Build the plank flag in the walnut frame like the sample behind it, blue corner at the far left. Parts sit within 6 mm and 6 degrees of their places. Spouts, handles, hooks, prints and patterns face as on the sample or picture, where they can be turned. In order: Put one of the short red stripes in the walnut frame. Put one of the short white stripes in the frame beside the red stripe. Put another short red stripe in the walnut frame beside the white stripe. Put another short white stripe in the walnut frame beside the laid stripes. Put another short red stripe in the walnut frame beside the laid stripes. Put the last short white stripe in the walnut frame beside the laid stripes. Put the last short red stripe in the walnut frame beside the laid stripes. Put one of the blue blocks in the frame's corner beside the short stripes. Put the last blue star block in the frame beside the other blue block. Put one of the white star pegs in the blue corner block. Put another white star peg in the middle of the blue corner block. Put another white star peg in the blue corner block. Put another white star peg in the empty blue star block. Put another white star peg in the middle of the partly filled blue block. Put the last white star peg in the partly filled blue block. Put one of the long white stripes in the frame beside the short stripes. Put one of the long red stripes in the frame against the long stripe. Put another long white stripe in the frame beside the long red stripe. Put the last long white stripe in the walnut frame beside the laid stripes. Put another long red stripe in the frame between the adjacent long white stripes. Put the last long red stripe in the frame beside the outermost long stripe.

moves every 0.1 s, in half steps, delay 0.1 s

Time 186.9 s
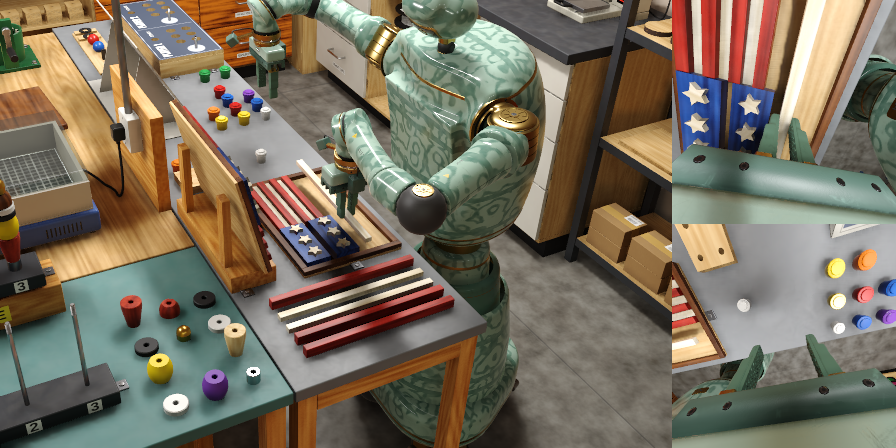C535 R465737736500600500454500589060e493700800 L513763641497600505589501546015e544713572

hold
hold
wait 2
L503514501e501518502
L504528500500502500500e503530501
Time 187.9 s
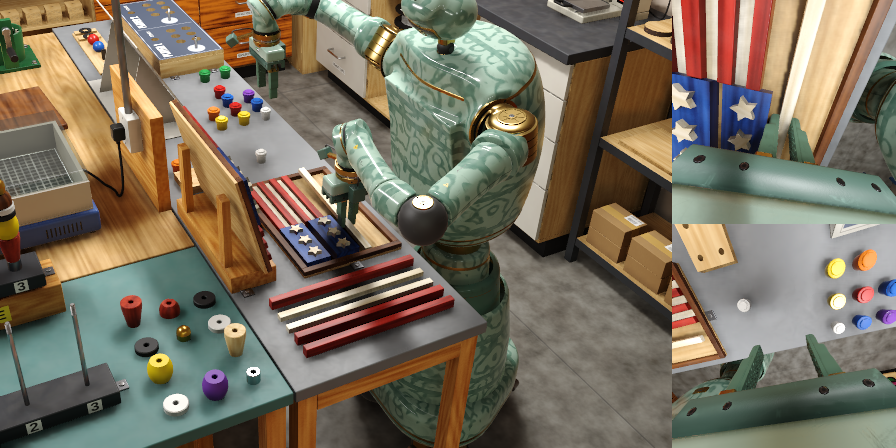C535 R465737736500600500454500589060e493700800 L514769640496600505589501545015e546719571

L502506499
L500504500497500499500
L500504500496500497500
L501504502495500498500
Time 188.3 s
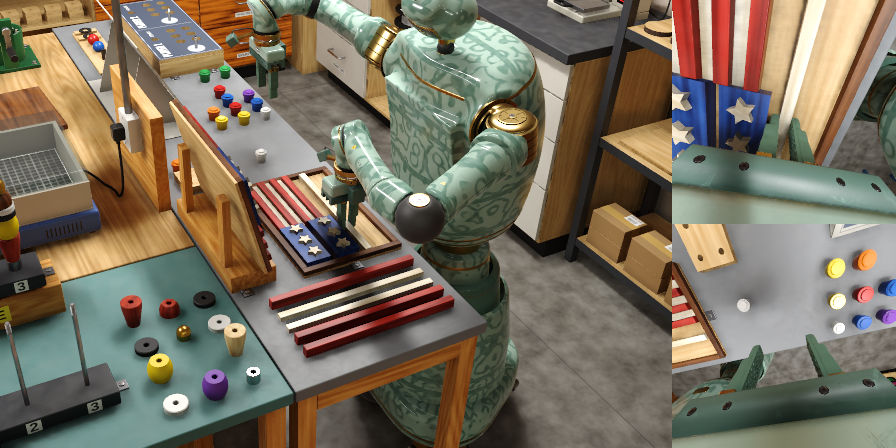C535 R465737736500600500454500589060e493700800 L514770640498600502589501545015e544719572

L501502502
L501502502
hold
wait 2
L500502500500500500510
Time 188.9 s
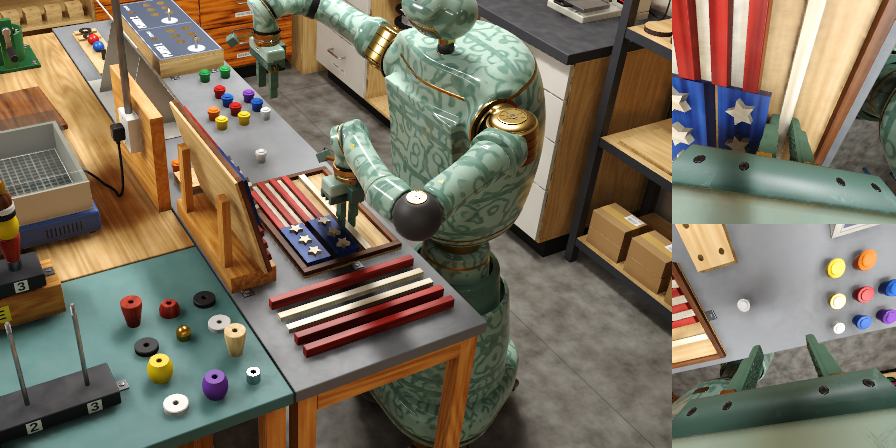C535 R465737736500600500454500589060e493700800 L514770641498600500589501545015e543718573

L500502500500500500505
hold
L503500501
hold
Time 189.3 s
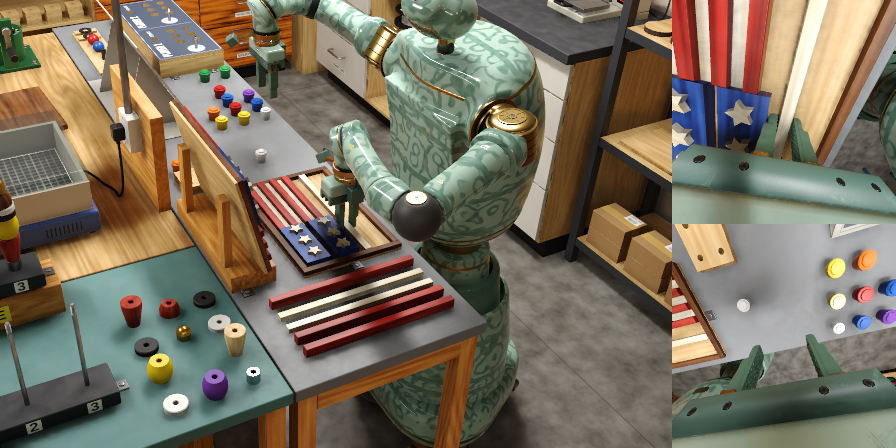C535 R465737736500600500454500589060e493700800 L514771641499600500589501545020e543718573

hold
L500494500
L500484500
L500474500
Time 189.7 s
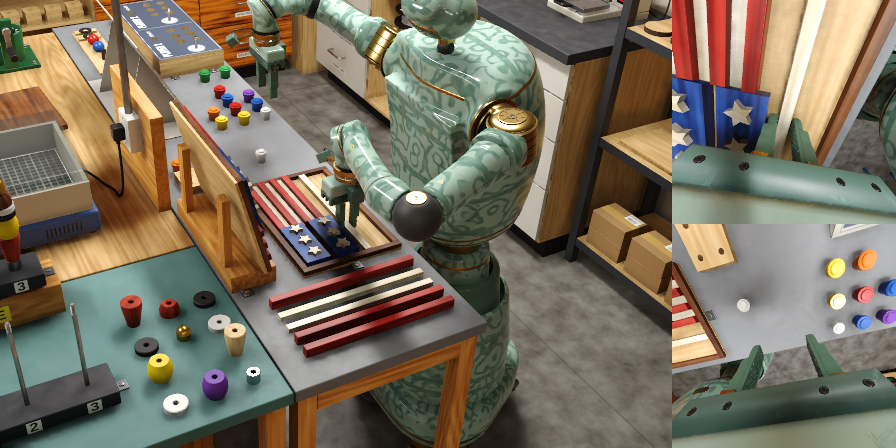C535 R465737736500600500454500589060e493700800 L514770641499600500589501545020e543718573

L501466502
L500460496500502500507
L500460487500506500500
L500470469502516499500
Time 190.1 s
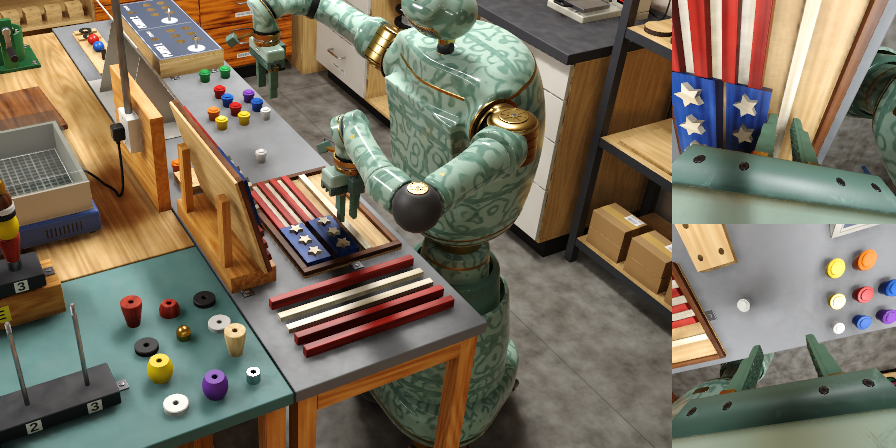C535 R465737736500600500454500589060e493700800 L514764640498600500590502544020e543712573

L500484445502528499500
L500496427500536500500e554524461
L502500421500540500500
L502500421500540500500
